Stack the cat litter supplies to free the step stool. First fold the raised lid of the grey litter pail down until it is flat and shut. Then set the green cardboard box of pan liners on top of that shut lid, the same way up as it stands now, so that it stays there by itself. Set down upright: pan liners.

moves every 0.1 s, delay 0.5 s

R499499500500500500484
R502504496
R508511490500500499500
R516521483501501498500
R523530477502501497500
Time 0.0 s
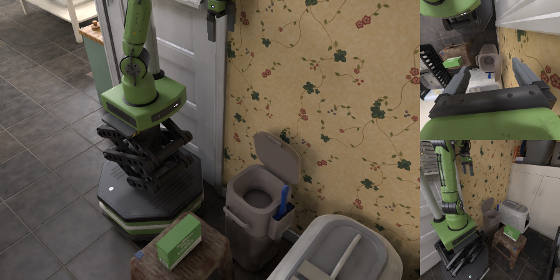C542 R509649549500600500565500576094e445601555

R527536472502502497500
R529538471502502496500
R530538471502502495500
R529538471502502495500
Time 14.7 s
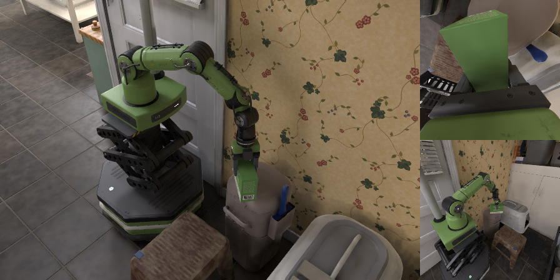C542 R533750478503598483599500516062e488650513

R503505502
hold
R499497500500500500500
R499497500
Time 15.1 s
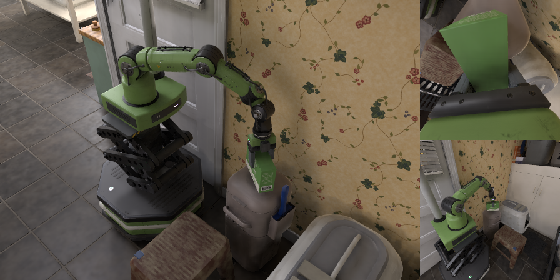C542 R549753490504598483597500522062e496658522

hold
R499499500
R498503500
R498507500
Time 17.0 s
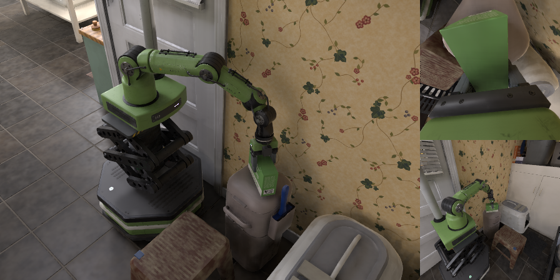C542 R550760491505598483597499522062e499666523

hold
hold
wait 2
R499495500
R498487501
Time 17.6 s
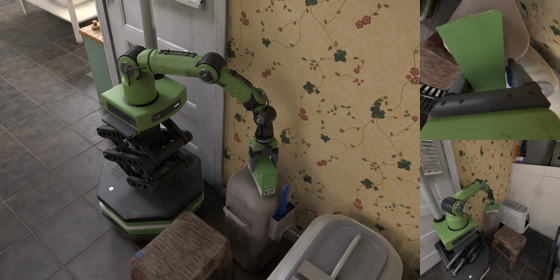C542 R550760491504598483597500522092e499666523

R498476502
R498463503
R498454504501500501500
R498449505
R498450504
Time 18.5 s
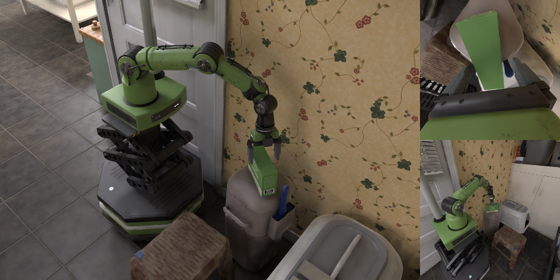C542 R550746492504598483597500522094e497655525

R499492500
hold
hold
hold
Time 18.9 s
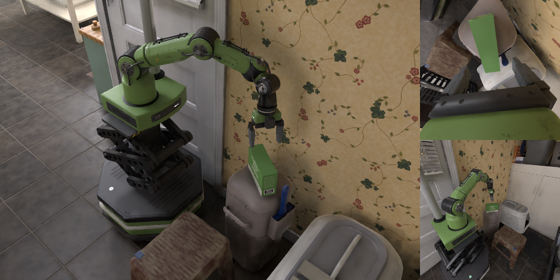C542 R550726494504599483597500522094e493643528

hold
hold
hold
hold
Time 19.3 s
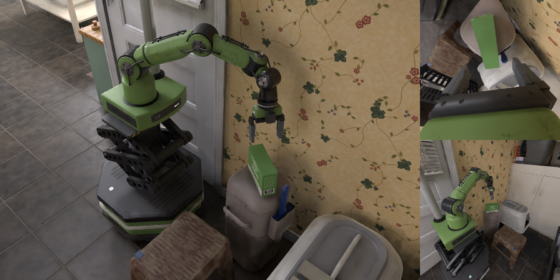C542 R549723494504599483597500522094e493642529

hold
hold
hold
hold
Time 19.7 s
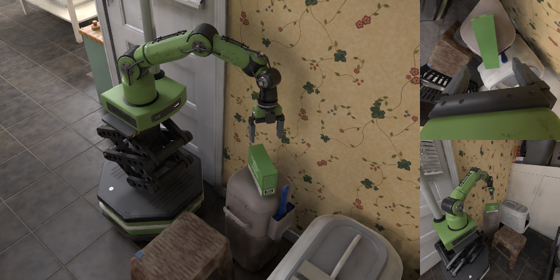C542 R549723494503599483597500522094e493642529

hold
hold
hold
hold
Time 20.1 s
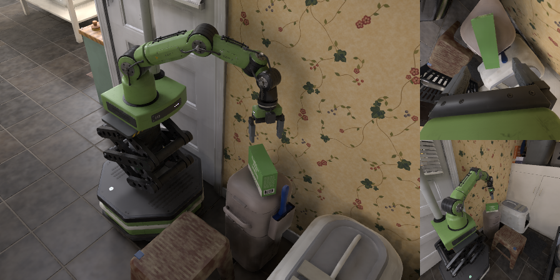C542 R549723494503599483597500522094e493642529

done
